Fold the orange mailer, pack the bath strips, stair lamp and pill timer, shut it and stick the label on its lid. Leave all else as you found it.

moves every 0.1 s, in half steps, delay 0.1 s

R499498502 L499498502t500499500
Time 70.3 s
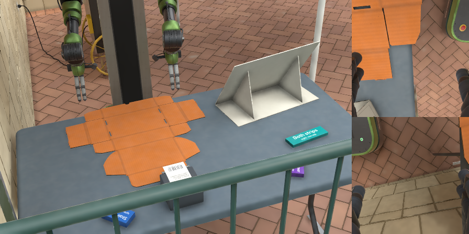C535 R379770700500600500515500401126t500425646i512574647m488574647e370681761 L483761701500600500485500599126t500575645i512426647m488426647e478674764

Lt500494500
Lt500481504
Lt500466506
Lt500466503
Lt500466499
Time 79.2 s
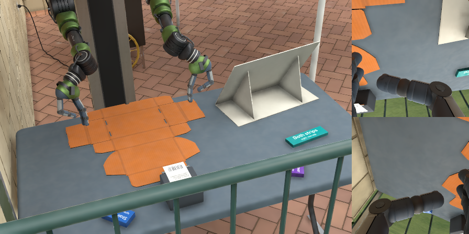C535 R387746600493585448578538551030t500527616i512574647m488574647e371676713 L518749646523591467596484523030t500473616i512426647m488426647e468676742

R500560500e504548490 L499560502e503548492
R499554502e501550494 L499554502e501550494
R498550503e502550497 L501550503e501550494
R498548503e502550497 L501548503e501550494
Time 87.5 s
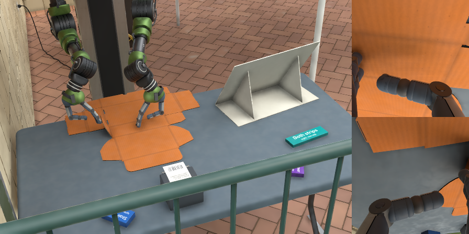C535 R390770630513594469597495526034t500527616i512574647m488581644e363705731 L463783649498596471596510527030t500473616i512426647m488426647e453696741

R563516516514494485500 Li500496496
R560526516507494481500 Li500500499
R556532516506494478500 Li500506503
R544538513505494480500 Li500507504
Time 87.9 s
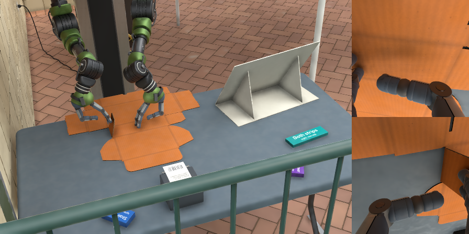C535 R401773633522595477595485528031t500527616i512573647m488577645e367704727 L463783649500596471596509528033t500473616i512421643m488426647e452696741

R534536509503496483500i500502500
R526536507i500504499
R520528505
R503490502500500500500i500503498
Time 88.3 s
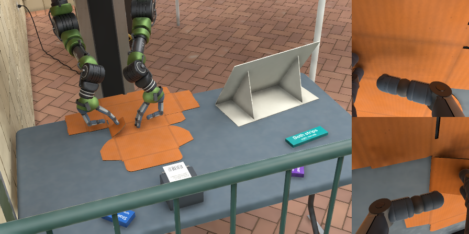C535 R407780634530593480592476530033t500527616i512575647m488577644e367703726 L463783649500596471596509527032t500473616i512423644m488426647e452696741

R485448498499502506500i500501499 L499498506
R471416494498502511500i500499499 L499460506
R465402492497502512500i500497500 L506424509503502495500
R462398493497504512500i500497501 L539424513511508497500
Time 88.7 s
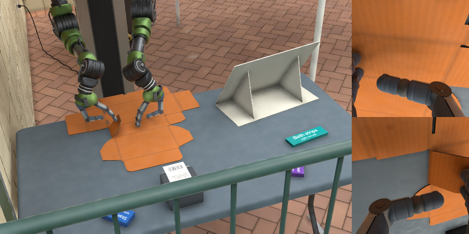C535 R405771634527594479593480529032t500527616i512575646m488577644e367704727 L463780650500596472596508527030t500473616i512426646m488426647e452696742

R468408499497508512500i500499501 L580456519521516501500
R513456513499526513500i500500501 L611488522529524499500
R564508530500544512500i500501500 L624504520532528494500
R602546544496550514500 L627506520531530488500
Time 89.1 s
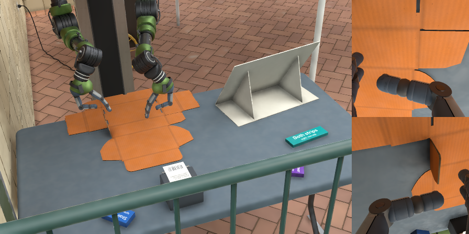C535 R402759634519595476597486521032t500527616i512574647m488577644e367704728 L476773652499599483598504519029t500473616i512428647m488426647e456697743

R617558551494542513500 L627506522526532485500
R610568554496524500500 L626502524518530486500
R595572552501510484500 L624502528512528489500
R561554538503502480500 L622502526507526493500
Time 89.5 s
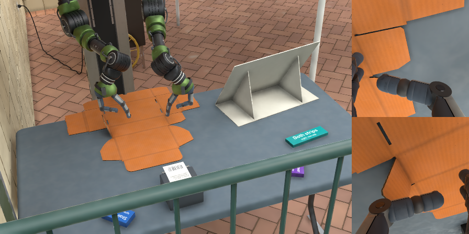C535 R421770642509595471600491500032t500527616i512574646m488577644e378700724 L498775656504600497600496501029t500473616i512428647m488426647e463695740

R532528520 L616506525503522495500
L583504518502516497500
hold
R499500502
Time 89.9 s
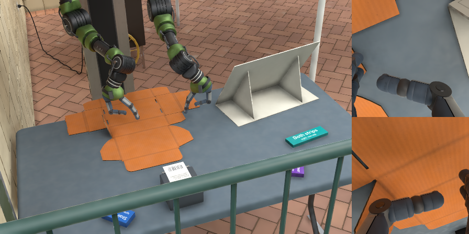C535 R427775645515595472599484499032t500527616i512574646m488577644e380699725 L515776660506600500599494489029t500473616i512428647m488426647e470695741

hold
L499498502
hold
hold
R501522498500498500500
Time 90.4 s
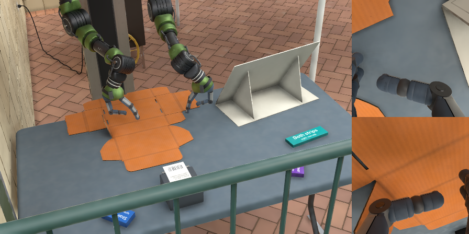C535 R427775645516595472599483499032t500527616i512574646m488577644e380699725 L516776660507600500599493488029t500473616i512428647m488426647e471695741

R505544496500496500500 L499500502
R505556496 L498516503500498500500
R505552496 L495532504500496500500
R503534499 L491530504
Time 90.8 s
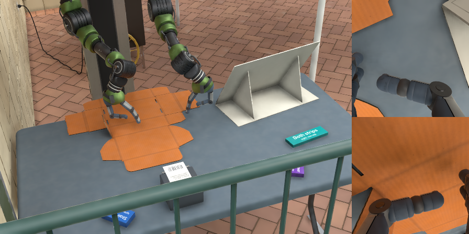C535 R428781645516595472599484501032t500527616i512574646m488577644e382697722 L516776660507600499599493488029t500473616i512428647m488426647e471694741

L486518500
Ri500497502 L482506498
Ri500494503 L482500496497498501500
R498506503i500492504 L485498505487490499500m500497499
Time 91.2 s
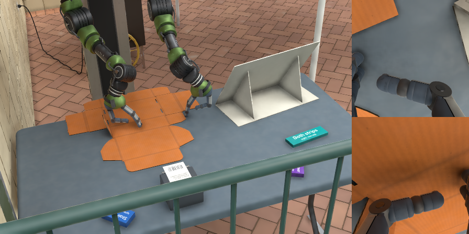C535 R428785644518594472598482501033t500527616i512577645m488577644e384696720 L515780660507600500599493490028t500473616i512428647m488428647e471693739

Ri500489505 L489496514475480499500m500492497
Ri500488505 L491496523465474499500m500486494
Ri500487504 L491496525461470499500m500480491
Ri500490503 L489496526461470499500m500478490
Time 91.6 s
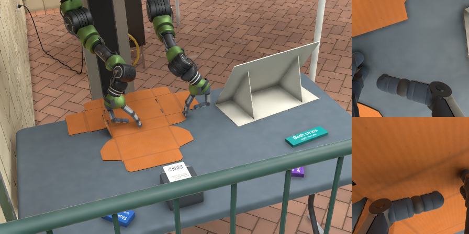C535 R429785644519594472598481501032t500527616i512575647m488577644e383696721 L513780661508599489600492499026t500473616i512428647m488432649e469698746

Ri500493502 L487498525461468499500m500478489
Ri500494501 L485500524461470499500m500478489
L484502523461470499500m500478489
Ri500495501 L485504521461470499500m500479489
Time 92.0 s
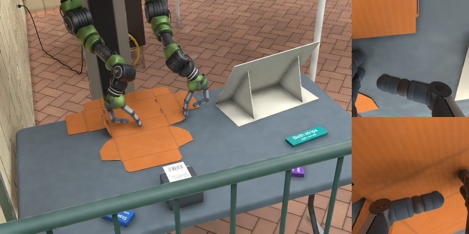C535 R429784644519594472598481501032t500527616i512573647m488577644e383696721 L513780665512594469598493519029t500473616i512428647m488427647e465704759

Ri500496502 L483502520462472500500m500480489
Ri500498502 L480488513473480502500m500483490
L478470505487490502500m500485491
Ri500497503 L474454493505498508500m500485492
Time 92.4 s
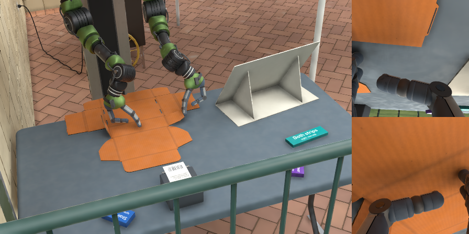C535 R428784644519594472598481501032t500527616i512573646m488577644e383696720 L511780668519586453593499536030t500473616i512428647m488425646e462708768

Ri500498502 L467446484519504512500m500486493
L455452477527506517500m500488495
Ri500498501 L446464474530506521500m500491496
Ri500498500 L439482474528506520500m500498500
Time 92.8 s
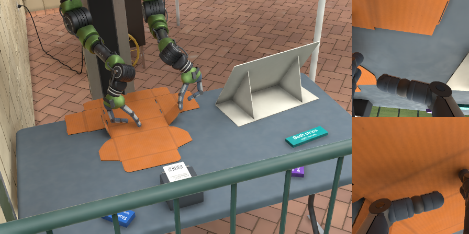C535 R428784644519594472598481501032t500527616i512574647m488577644e383696720 L506772667514590458593502536032t500473616i512428647m488420644e462707766

Ri500501498 L438498475522506518500m500505503
Ri500503497 L437510477512506519500
Ri500500498 L438516478502506520500
Ri500498500 L441524478496506521500m500501501
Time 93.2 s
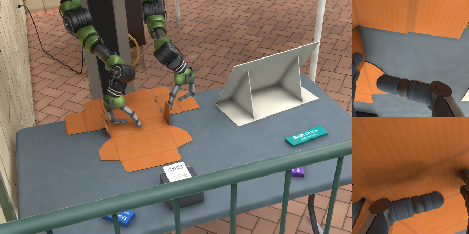C535 R428785644519594472598481501033t500527616i512576645m488577644e383696720 L496771662503595470594508533031t500473616i512428647m488422645e462704758

Ri500495503 L446532481494506522500
Ri500492506 L457538483493506519500
L468538487493504515500
Ri500492505 L475536491496502510500
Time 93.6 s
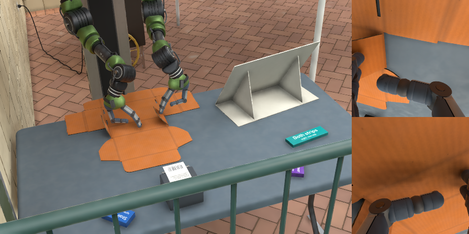C535 R428785644518594472598481501033t500527616i512576645m488577644e383696720 L486776659490594468593520530030t500473616i512429647m488422646e462703755

Ri500490505 L481528493
Ri500489504 L496492500500500500500
R497500505i500495501 L512448507501500494500
R497466505i500504497 L528416512504498490500
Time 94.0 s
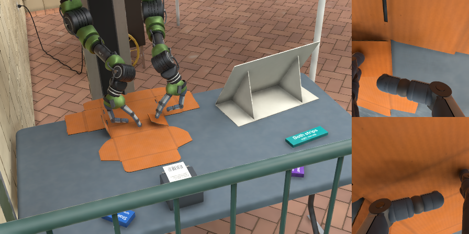C535 R428784644519594472598481501032t500527616i512574648m488577644e383696721 L483780657486593466593524529030t500473616i512429647m488423646e462703754

R497424505i500508495 L534402514505496489500
R500388504i500505496 L534398517505496489500
R497380505i500499500 L533404518505496489500
R497412505i500495502 L524432515504498490500
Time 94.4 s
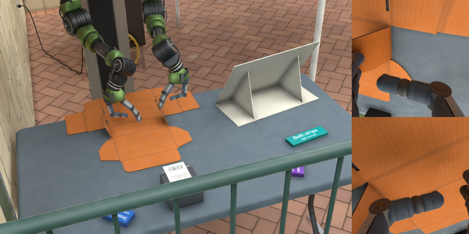C535 R428775644517595472599483501035t500527616i512579644m488577644e381698724 L488765659492594468594518530030t500473616i512429647m488423646e462704757

R497452505 L513464506501498494500
Ri500497502
L500496500
hold
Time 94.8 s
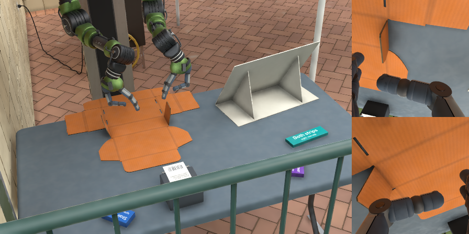C535 R428764645516595472599483501032t500527616i512575646m488577644e380700726 L492757661496595469594514532031t500473616i512429647m488423646e462704758

hold
hold
R503516530515490509500t500469523i500475500m500474503 L476514535496504502500
R509534557530482521500t500425531i500483500m500482503 L454530566491510504500
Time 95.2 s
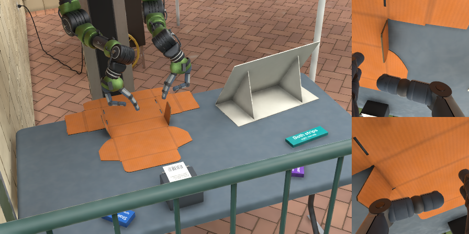C535 R428764645516595472599483501032t500527616i512574647m488577644e380700726 L492757661497595469594514532031t500473616i512429647m488423646e462704758

R514546579540474530500t500416525i500498499m500494501 L439544591487512506500
R514546584542474531500t500432509i500518499m500514500 L436546599483512508500
R509532562531480522500t500463498i500516499m500513499 L436548604480510509500
R504516535t500481496m500508499 L436548604479508511500
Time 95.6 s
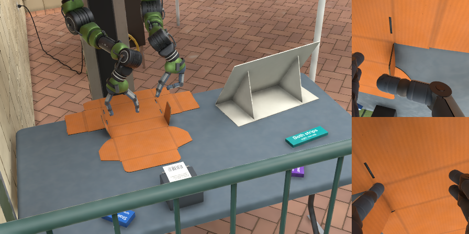C535 R430771656505600492599496511105t500444649i512566648m488566647e385696723 L483763673492593464595518526031t500473616i512429647m488423646e458709775

L436546604478506512500
Rt500496499m500501500 L433544604478506512500
L435540605478504512500
L434538607479504511500
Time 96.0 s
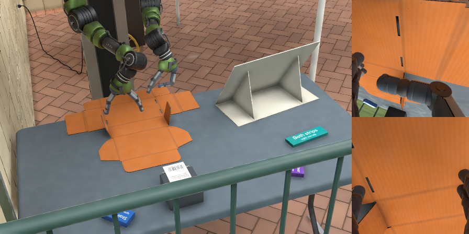C535 R430773660500600500599500516126t500425645i512574647m488574646e388694722 L472771690485587453594527519031t500473616i512429647m488423646e455710799

L434538607479502508500
L434538607478502505500
L433542604480502502500
L433548600480504497500
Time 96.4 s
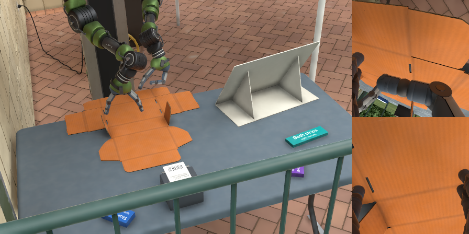C535 R430773660500600500599500516126t500425645i512574647m488574647e388694722 L461777708480580443593533514031t500473616i512429647m488423646e456706821

L437564590485504491500
L447574578486504484500
L467556550491504488500
L483530524495502492500
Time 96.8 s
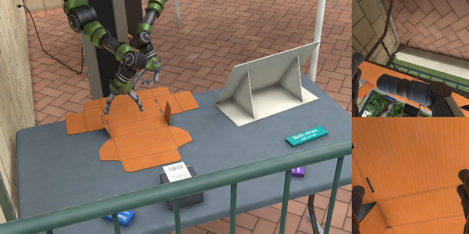C535 R430773660500600500599500516126t500425645i512574647m488574647e388694722 L450787723482575436595530509031t500473616i512429647m488423646e470701829

hold
hold
hold
hold
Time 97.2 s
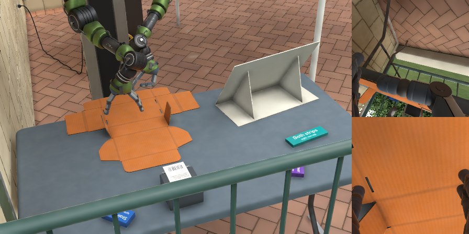C535 R430773660500600500599500516126t500425645i512574647m488574647e388694722 L449791726484574435596527508031t500473616i512429647m488423646e475702827

hold
hold
L496498500
hold
hold
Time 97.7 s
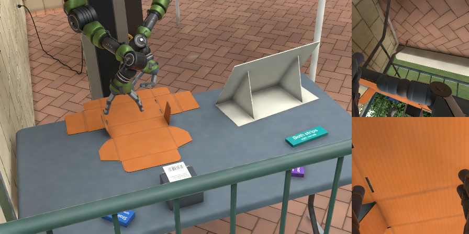C535 R430773660500600500599500516126t500425645i512574647m488574647e388694722 L448791726484574435596527508031t500473616i512429647m488423646e475702827

hold
hold
Li500498500m500502500
Lm500503500
Li500498500
Lm500501500
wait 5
R497524501 L505514484
R497548501 L509530466
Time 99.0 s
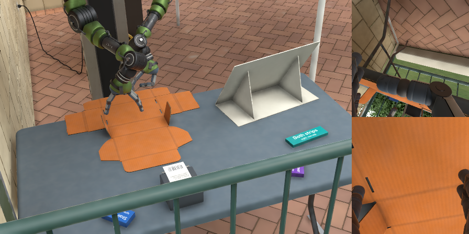C535 R430773660500600500599500516126t500425645i512574647m488574647e388694722 L448791726484574435596527508030t500473616i512426647m488426646e475702827

R496558502 L513536452
R499548502 L514530447
R499528502 L512518462
L507504481
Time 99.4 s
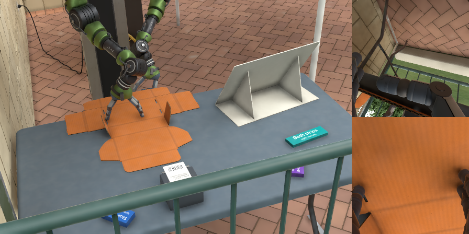C535 R430781660500600500599500516126t500425645i512574647m488574647e391692719 L450796719484574435596527508030t500473616i512426647m488426646e468704823

L500478496
L500452500
L500436493502500501500
L503430483503500502500
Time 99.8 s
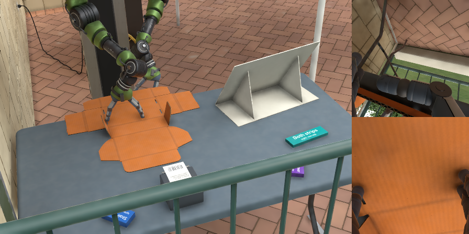C535 R430782660500600500599500516126t500424645i512574647m488574647e391691718 L451794717484574435596527507030t500473616i512426647m488426647e466705823

Rt500502501 L506430471508500503500
L511434460510500504500m500498499
R495514504 L514440447511500505500m500497499
Rt500503501 L516448440513498506500m500497499
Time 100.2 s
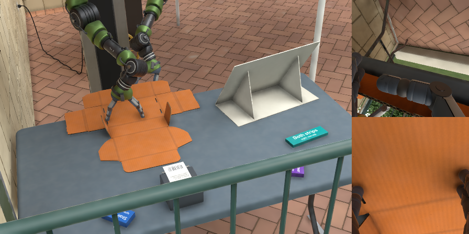C535 R430781660500600500599500515126t500424645i512574646m488574647e392691718 L452783714483576438596527508030t500473616i512426647m488427647e464704824

L518460433516498505500m500497499
Rt500503502 L518472429516498505500
Ri500500501 L519482424515498507500m500500499
Rt500503502 L520488423513498506500m500501500
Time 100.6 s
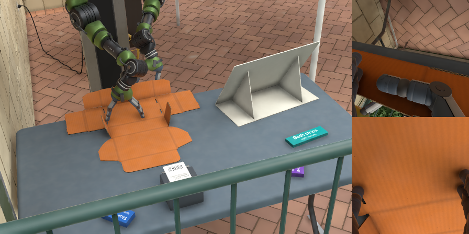C535 R430781660500600500599500515126t500424645i512574646m488574647e392691718 L455776704481581444595529509031t500473616i512426647m488425646e459707817

L522488422511496505500m500502500
Rt500503501 L521488424510496504500m500503501
Rm500499500 L520506430510496504500m500504502
L516526440510498504500m500505503
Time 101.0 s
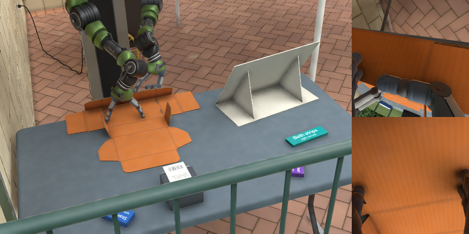C535 R430781660500600500599500515126t500425646i512575647m488575646e392691718 L459775692479584450594531512031t500473616i512426647m488425645e456710803

Ri500499500 L513528461508498503500m500507504
Lm500509505
Rt500503501 L503516492i500501500m500512505
L498514499t500502502i500503500m500512504
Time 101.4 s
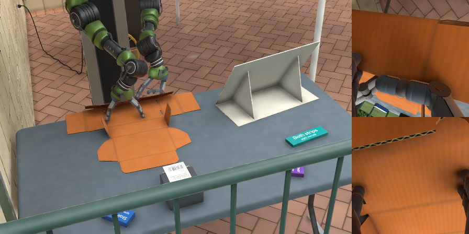C535 R430782660500600499599500515126t500425646i512575646m488575646e392690718 L461777685478585453594532514030t500472614i512425646m488425647e456710794

Rm500498501 L489506529497500498500t500503503i500504500m500506501
Ri500497501 L479500565492500497500t500504504i500506501m500501499
Rt500503501 L470496597487502494500i500506502m500498497
L466500620486504492500t500500501i500505504
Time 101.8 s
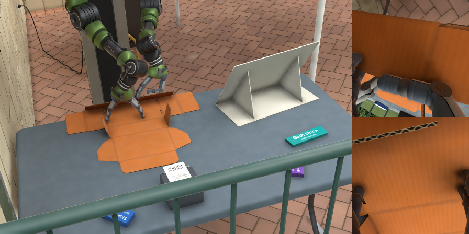C535 R430782660500600500599500515126t500425645i512575646m488575646e392691718 L460775686479584450594532514031t500474617i512426645m488427647e456710798

Ri500497501 L463520628486506489500t500498498i500499501m500501501
Rm500498501 L469532618488506485500t500498499i500499501m500508505
Ri500497501 L513524588498502477500t500500501i500498499m500508505
L562508564509494470500t500501503m500509505
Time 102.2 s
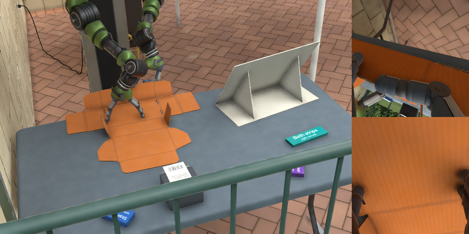C535 R430782660500600499599500515126t500424645i512575646m488574646e392691718 L455775706481579442594532513032t500472614i512427647m488420644e460707819

Ri500496501 L600496550518486464500t500502504m500511505
Rt500504501 L615490546520482463500t500502502m500508504
Rm500497501 L618488545522478464500t500501500m500507504
Rt500504502i500496502 L613488542520478468500t500500499
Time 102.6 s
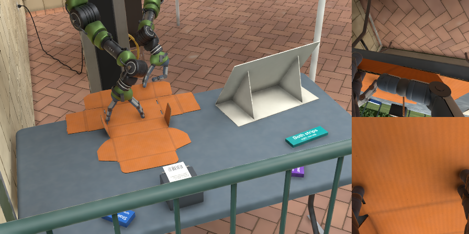C535 R430782660500600500599500515126t500425645i512575646m488575646e392691718 L468776715499585447597514521029t500473617i512426647m488429649e459705825

L580492531515484476500m500505502
Ri500495502 L543496517
Ri500495502m500497502 Li500501500
Li500502500
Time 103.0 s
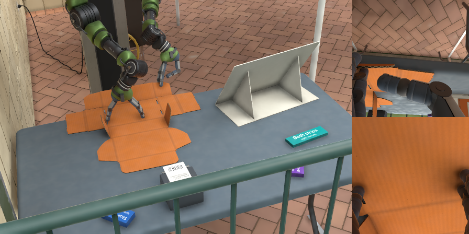C535 R430782660500600500599500515126t500425645i512575646m488574646e392691718 L484774721516588456595498530028t500473616i512425646m488431650e455705824

Li500503501
Ri500495502 Li500504502
Rm500496501 L502504504501502498500i500504502
L505510510501506498500
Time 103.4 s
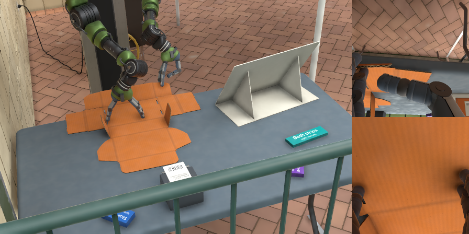C535 R430782660500600500599500515126t500425645i512574646m488574647e392691718 L484774721517588456595497531028t500473616i512426646m488431650e455705824

L515516502503508499500
Ri500495502 L525520478504506500500
L532520452511504502500i500499500
Ri500495502 L534518434515500502500i500502501
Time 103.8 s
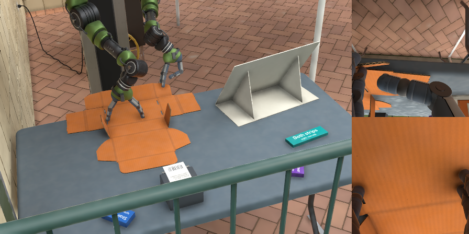C535 R430782660500600499599500515126t500425645i512574647m488574647e392691718 L487776721514589456596498527030t500473616i512425646m488429649e453705824

Rt500505502i500496502 L528514421521500504500i500504501
L519506416527498502500i500506502
Rm500499500 L509502406527496502500i500512504
Ri500498501 L494502407528494504500i500516506
